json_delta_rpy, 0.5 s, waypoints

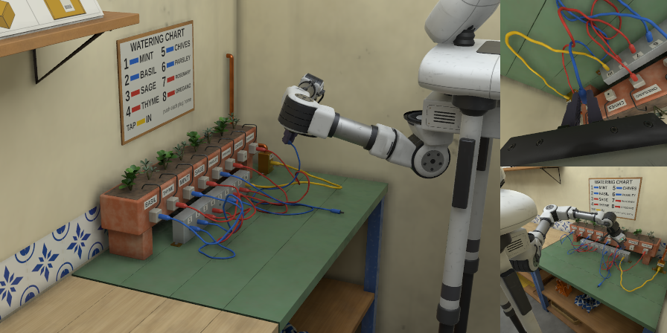R 735 -257 211, 41 -24 -88, 51 86 0, 13. Base. Camera -127 1947 928, 39 -86 -33, -91 -41 1

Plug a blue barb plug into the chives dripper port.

{"arm": {"position": {"x": 95.3, "y": -3.7, "z": -66.2}, "rotation": {"roll": 5.2, "pitch": 7.1, "yaw": 31.3}, "grip": 0.00}}
